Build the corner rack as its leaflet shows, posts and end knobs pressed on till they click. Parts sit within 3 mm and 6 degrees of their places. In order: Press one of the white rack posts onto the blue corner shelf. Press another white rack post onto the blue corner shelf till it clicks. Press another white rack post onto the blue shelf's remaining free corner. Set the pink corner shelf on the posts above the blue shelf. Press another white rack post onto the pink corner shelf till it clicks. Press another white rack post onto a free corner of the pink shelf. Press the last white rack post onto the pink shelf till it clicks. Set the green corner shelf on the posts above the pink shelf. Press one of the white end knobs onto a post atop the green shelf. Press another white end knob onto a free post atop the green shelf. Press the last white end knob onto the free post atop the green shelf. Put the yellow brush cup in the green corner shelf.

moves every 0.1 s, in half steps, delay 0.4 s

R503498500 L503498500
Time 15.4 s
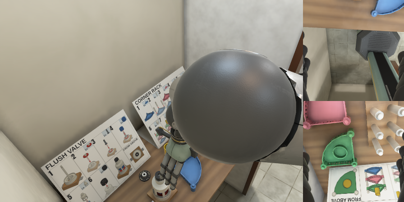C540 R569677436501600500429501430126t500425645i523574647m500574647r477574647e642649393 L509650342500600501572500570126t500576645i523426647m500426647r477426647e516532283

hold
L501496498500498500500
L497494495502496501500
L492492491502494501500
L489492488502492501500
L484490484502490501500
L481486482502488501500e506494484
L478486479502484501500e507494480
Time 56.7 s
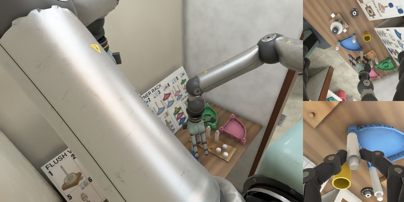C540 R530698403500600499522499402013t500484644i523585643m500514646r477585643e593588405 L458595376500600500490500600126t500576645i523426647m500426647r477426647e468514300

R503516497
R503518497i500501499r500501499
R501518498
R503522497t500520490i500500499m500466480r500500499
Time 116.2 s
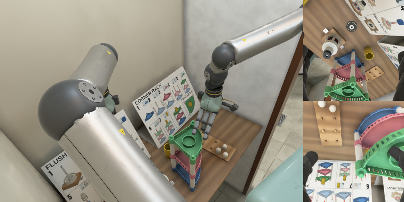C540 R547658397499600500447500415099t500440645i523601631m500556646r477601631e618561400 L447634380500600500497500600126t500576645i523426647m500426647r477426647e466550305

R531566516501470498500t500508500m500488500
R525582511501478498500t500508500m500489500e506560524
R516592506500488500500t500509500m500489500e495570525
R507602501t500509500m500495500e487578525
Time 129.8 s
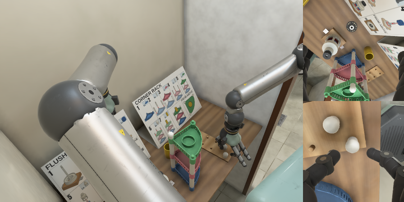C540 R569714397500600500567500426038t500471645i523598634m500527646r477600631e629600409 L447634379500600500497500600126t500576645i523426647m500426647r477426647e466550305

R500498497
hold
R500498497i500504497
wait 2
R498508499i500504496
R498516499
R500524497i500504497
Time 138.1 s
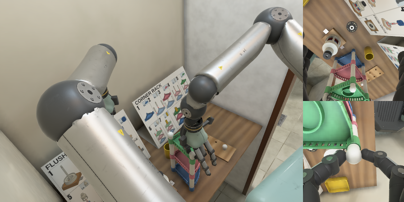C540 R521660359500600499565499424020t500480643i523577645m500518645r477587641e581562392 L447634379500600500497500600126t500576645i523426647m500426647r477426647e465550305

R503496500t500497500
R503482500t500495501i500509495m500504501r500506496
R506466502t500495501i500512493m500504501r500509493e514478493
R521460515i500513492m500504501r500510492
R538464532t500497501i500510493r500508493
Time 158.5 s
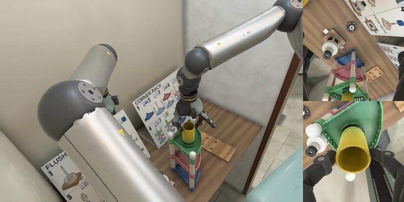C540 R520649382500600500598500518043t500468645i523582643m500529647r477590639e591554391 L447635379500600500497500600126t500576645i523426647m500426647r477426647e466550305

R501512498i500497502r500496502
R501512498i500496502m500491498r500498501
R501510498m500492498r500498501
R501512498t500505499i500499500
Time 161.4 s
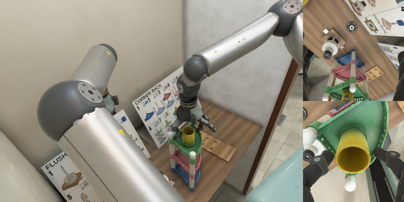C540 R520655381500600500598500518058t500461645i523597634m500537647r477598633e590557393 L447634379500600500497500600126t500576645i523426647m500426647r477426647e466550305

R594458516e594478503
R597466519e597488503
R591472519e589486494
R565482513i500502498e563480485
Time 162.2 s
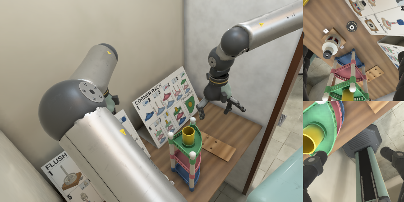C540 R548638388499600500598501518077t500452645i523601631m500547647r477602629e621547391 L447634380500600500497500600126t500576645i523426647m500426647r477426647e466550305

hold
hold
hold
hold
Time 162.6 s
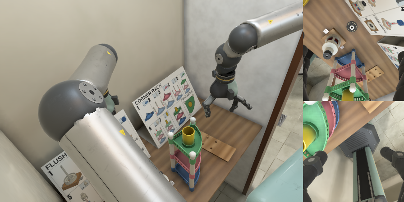C540 R550637388500600500598500518077t500452645i523601631m500547647r477602629e623547390 L447634379500600500497500600126t500576645i523426647m500426647r477426647e466550305

hold
R500500497
hold
hold
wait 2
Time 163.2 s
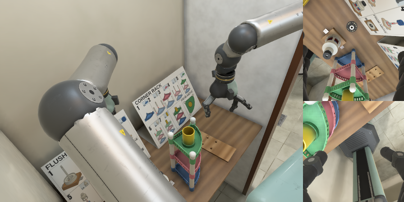C540 R550637388500600500598500518077t500452645i523601631m500547647r477602629e623547390 L447634379500600500497500600126t500576645i523426647m500426647r477426647e466550305

hold
hold
hold
hold
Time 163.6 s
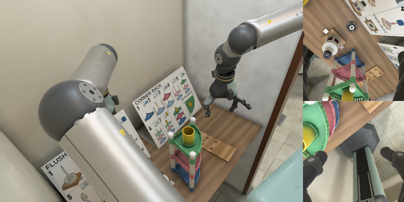C540 R550637388500600500598500518077t500452645i523601631m500547647r477602629e623547390 L447634379500600500497500600126t500576645i523426647m500426647r477426647e466550305

hold
hold
hold
hold
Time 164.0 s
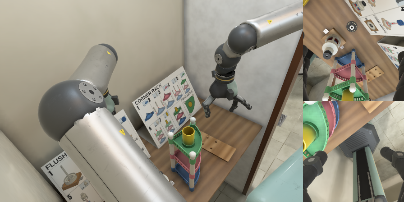C540 R550637388500600500598500518077t500452645i523601631m500547647r477602629e623547390 L447634379500600500497500600126t500576645i523426647m500426647r477426647e466550305

done
